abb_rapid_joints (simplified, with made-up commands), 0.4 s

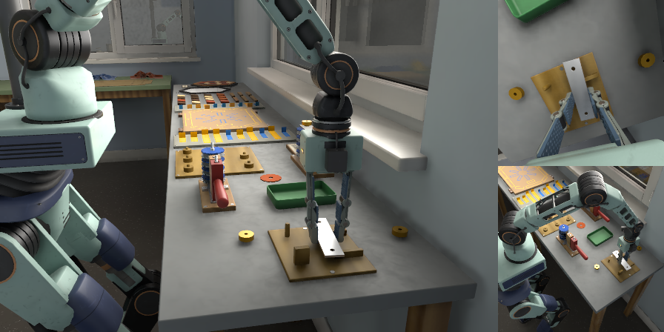R joints 37 50 18 95 -23 38 -91, 512 -220 29, 1 -1 -100, 99 -11 1, 33. Torso joints 336. Base. Camera 268 -857 384, 15 93 -33, 99 -16 -1
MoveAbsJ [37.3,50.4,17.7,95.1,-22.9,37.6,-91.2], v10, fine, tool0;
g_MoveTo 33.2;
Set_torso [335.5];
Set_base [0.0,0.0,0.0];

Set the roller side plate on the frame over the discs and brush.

MoveAbsJ [38.3,43.3,19.9,98.6,-21.1,41.4,-91.7], v150, fine, tool0;
g_MoveTo 25.8;
Set_base [0.0,0.1,0.0];
